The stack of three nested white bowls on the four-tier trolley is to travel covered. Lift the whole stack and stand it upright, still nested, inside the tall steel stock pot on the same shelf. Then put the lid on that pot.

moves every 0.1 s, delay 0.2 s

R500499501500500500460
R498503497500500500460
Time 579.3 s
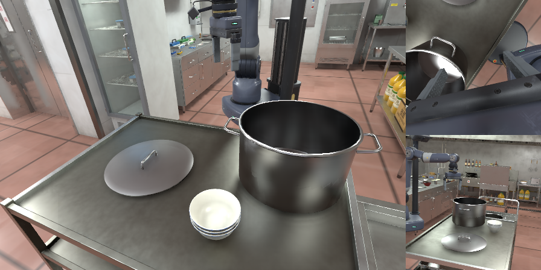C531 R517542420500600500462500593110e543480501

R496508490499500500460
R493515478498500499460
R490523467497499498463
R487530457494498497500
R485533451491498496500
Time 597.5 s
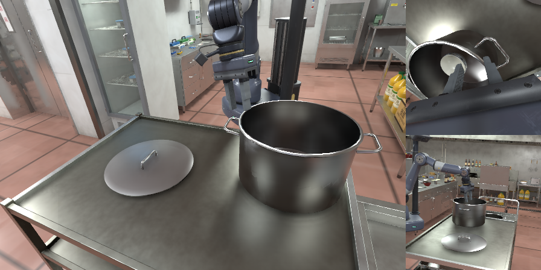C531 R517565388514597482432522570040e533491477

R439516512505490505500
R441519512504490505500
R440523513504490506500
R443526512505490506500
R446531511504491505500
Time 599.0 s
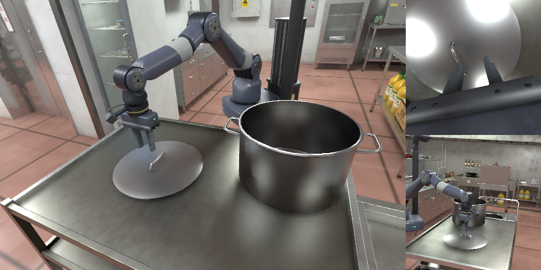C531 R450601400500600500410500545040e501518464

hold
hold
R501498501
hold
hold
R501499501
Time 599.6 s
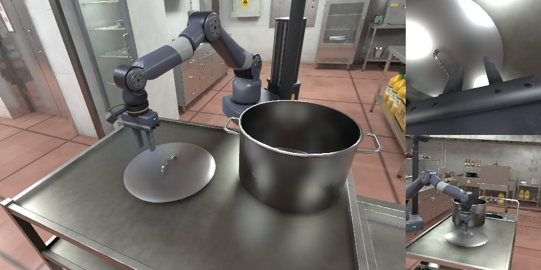C531 R450600400500600500411500545040e501518464

hold
R505500499
R512500496500499500500
R523503492500498500500
R534507488500497500500
R536513487500497500500
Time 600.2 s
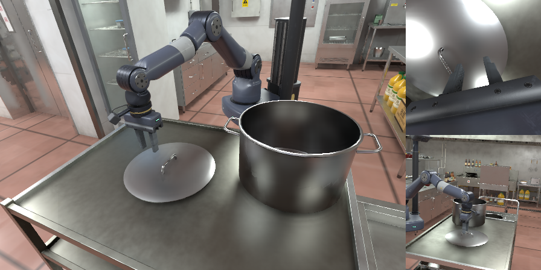C531 R456601398500600500410500543040e504517463

R529520490
R518522494499499500500
R508520498
R502513501
hold
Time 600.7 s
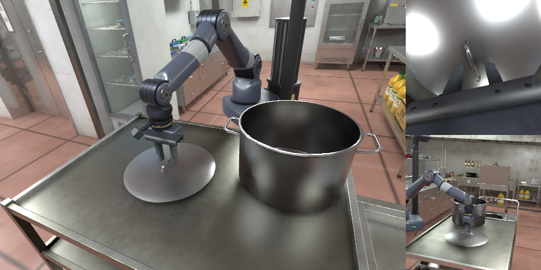C531 R468611393500600500408500540040e509518459

R500499501
R500498501500500500460
hold
hold
hold
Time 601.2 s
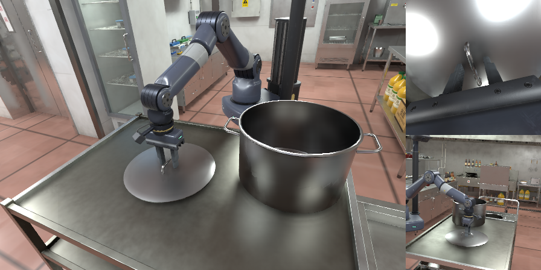C531 R468613393500600500408500540031e509518458

hold
hold
hold
hold
hold
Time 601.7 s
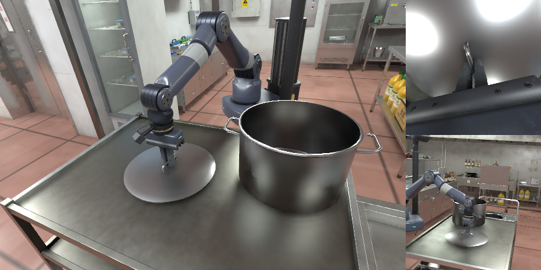C531 R468613393500600500408500540008e509518458

hold
R501491501
R500481501
R498467501
R497457502
R495449503
R494447503
R497446502
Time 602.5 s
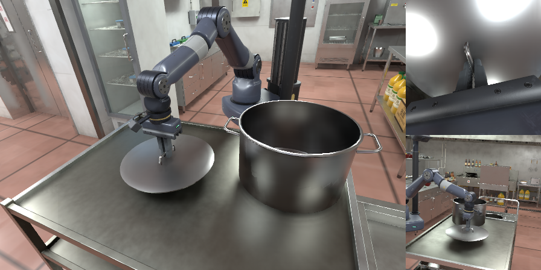C531 R467598393500600500408500540008e510513462

R502447501
R509447500
R518451499
R530458497
R539465495
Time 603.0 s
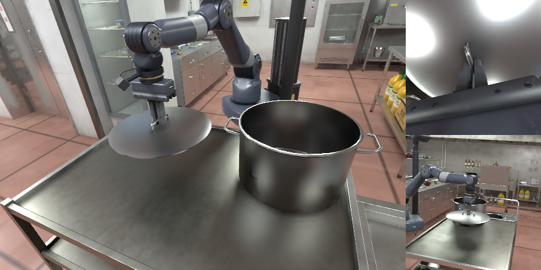C531 R468570393500600500409500540008e514507465

R545475495
R549483494
R552490494
R553494493
R553497493
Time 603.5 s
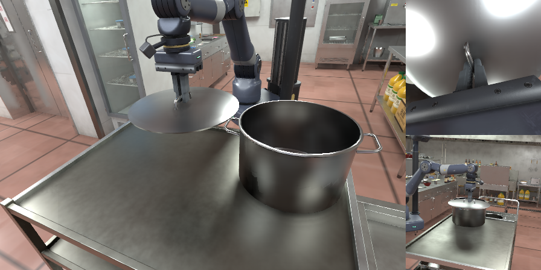C531 R492556389500600500409500540008e527500467

R552498494
R552498494
R553497493
R552498493
R552499493
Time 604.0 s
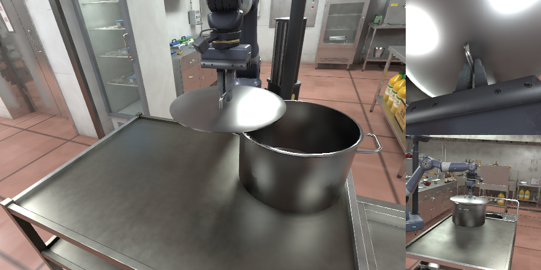C531 R520555385500600500409500540008e539496468

R552500494
R550503494
R546507494
R540511495
R528510497
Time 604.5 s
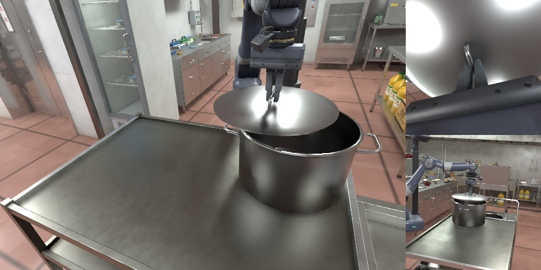C531 R549557381500600500409500540008e550498465

R517508499
R507503500
hold
hold
hold
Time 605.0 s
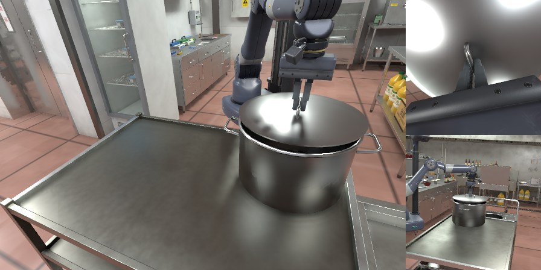C531 R560562379500600500408500540008e554499464

hold
hold
R499498502
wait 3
R499499501
R499501501
R499503501
